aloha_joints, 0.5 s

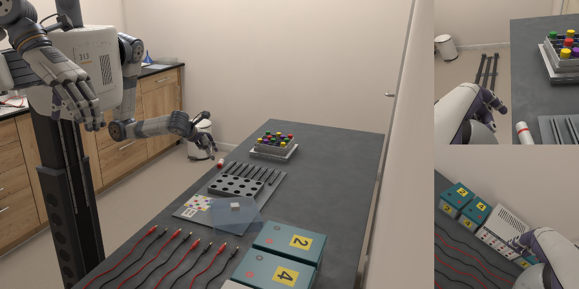R joints 102 87 -72 123 -95 85 -144, 444 -375 423, 0 0 -100, 100 0 0, 96, tips 15 -12 123, 21 106 124, 4 106 125, -13 107 122, -28 104 102. L joints -16 2 -8 125 -47 -97 115, 375 325 56, 48 16 -86, 30 -95 0, 43, tips 15 -7 124, 15 -87 126, 6 -43 74, -10 -40 66, -22 -39 59. Torso joints 825. Base. Camera 985 -832 632, -42 82 -38, 89 45 -1
[-0.281, 0.036, -0.138, 2.179, -0.816, -1.696, 2.007, 0.45, 0.015, -0.007, 0.124, 0.015, -0.087, 0.126, 0.006, -0.043, 0.074, -0.010, -0.040, 0.066, -0.022, -0.039, 0.059, 1.772, 1.511, -1.248, 2.146, -1.659, 1.483, -2.507, 1.00, 0.015, -0.012, 0.123, 0.021, 0.106, 0.124, 0.004, 0.106, 0.125, -0.013, 0.107, 0.122, -0.028, 0.104, 0.102, 0.825, 0.000, 0.000, 0.000]

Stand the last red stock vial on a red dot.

[-0.261, 0.080, -0.144, 2.126, -0.759, -1.678, 2.040, 0.45, 0.015, -0.006, 0.124, 0.015, -0.087, 0.126, 0.006, -0.044, 0.074, -0.010, -0.040, 0.066, -0.021, -0.039, 0.059, 1.772, 1.510, -1.248, 2.146, -1.659, 1.483, -2.506, 1.00, 0.015, -0.012, 0.123, 0.021, 0.106, 0.124, 0.004, 0.106, 0.125, -0.013, 0.107, 0.122, -0.028, 0.104, 0.102, 0.825, 0.000, 0.000, 0.000]
